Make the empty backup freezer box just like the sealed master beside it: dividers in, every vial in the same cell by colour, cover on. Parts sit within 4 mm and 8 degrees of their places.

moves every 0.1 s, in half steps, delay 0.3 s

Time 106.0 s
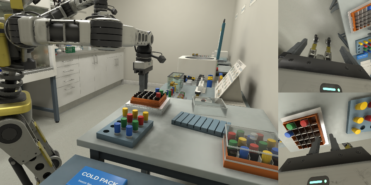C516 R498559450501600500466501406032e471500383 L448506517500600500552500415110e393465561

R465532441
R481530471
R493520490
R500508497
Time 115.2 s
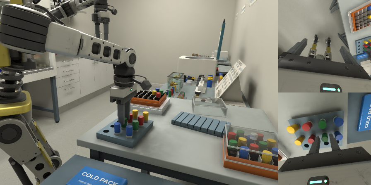C516 R486573406500600500466500406032e442499353 L448506517500600500552500415110e393465561

R500500500500500500484
hold
hold
hold
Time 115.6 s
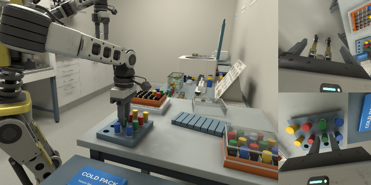C516 R486573406500600500465500406020e442499353 L448506517500600500552500415110e393465561

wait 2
R500476500
R500448500
R501418501
R504404510
R518424545
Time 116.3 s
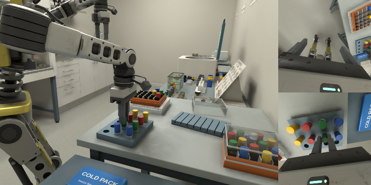C516 R486567407500600500465500406020e441499352 L448506517500600500552500415110e393465561

R535454581
R547480604e593500570 Le499500501
R549496608
R549498608
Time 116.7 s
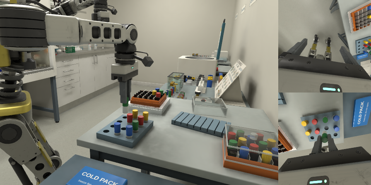C516 R489552413500600500466500406020e449499357 L448506516500600500552500415110e393465561

R547502609
R549502608
R547502607
R541504593
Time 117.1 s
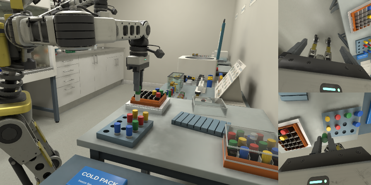C516 R500550437499600500465499406020e468498377 L448506517500600500552500415110e393464561

R534506577
R524506553
R515506531
R507504513
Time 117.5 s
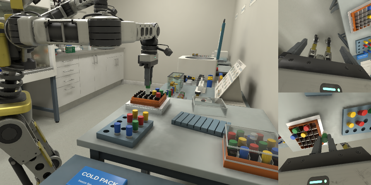C516 R511551460499600500465499406020e477499397 L448506517500600500552500415110e393464561

hold
hold
hold
R500500500
